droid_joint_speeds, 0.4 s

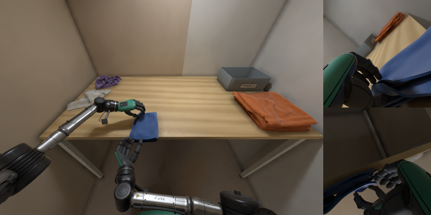R joints 31 4 -84 95 -50 -74 -42, 421 124 41, 94 -31 12, 32 75 -58, 57, tips 15 11 124, 21 83 125, 4 83 126, -13 83 122, -28 86 109. L joints 55 35 -49 58 126 -61 -96, 608 131 41, 24 -50 -83, -11 84 -53, 29, tips 15 -25 124, 21 -69 125, 4 -68 125, -13 -69 122, -28 -70 110. Torso joints 247. Base. Head 0 34. Camera 141 0 507, 75 0 -66, 0 -100 0

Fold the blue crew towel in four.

[-0.04, 0.08, -0.01, 0.06, -0.16, 0.09, 0.51, 0.40, 0.000, 0.000, 0.000, 0.000, 0.000, 0.000, 0.000, 0.000, 0.000, 0.000, 0.000, 0.000, 0.000, 0.000, 0.000, -0.01, 0.04, 0.02, 0.02, 0.01, -0.03, 0.00, 0.70, 0.001, -0.022, -0.002, 0.001, 0.001, 0.004, -0.002, 0.003, 0.001, 0.000, 0.008, 0.000, 0.001, 0.005, 0.000, 0.001, 0.000, 0.000, 0.000, 0.00, 0.00]
